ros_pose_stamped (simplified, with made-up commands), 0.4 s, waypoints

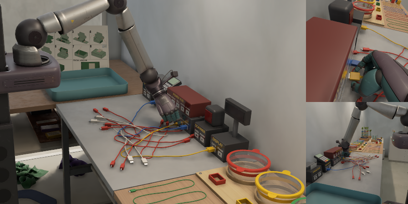R 638 -113 34, 44 -1 -90, -14 -99 -5, 15, tips 11 26 123, 15 68 125, 6 44 66, -10 42 58, -22 41 53. Base. Camera -227 -1654 799, 41 84 -36, 91 -42 4
pose: {position: {x: 0.6377, y: -0.1135, z: 0.0337}, orientation: {x: -0.971, y: 0.072, z: -0.228, w: 0.010}}
gripper: {position: 0.0155}
thumb: {thumb_x: 0.0106, thumb_y: 0.0259, thumb_z: 0.1232}
index: {index_x: 0.0151, index_y: 0.0684, index_z: 0.1251}
middle: {middle_x: 0.0063, middle_y: 0.0442, middle_z: 0.0659}
ring: {ring_x: -0.0104, ring_y: 0.0418, ring_z: 0.0585}
little: {little_x: -0.0217, little_y: 0.0407, little_z: 0.0532}
base: {forward: 0.0000, left: 0.0000, turn_left: 0.000}

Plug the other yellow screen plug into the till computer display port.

pose: {position: {x: 0.6333, y: -0.1133, z: 0.0321}, orientation: {x: -0.973, y: 0.062, z: -0.223, w: 0.007}}
gripper: {position: 0.0168}
thumb: {thumb_x: 0.0138, thumb_y: 0.0253, thumb_z: 0.1237}
index: {index_x: 0.0150, index_y: 0.0688, index_z: 0.1253}
middle: {middle_x: 0.0064, middle_y: 0.0437, middle_z: 0.0716}
ring: {ring_x: -0.0103, ring_y: 0.0410, ring_z: 0.0634}
little: {little_x: -0.0211, little_y: 0.0388, little_z: 0.0580}
base: {forward: -0.0002, left: 0.0000, turn_left: 0.000}
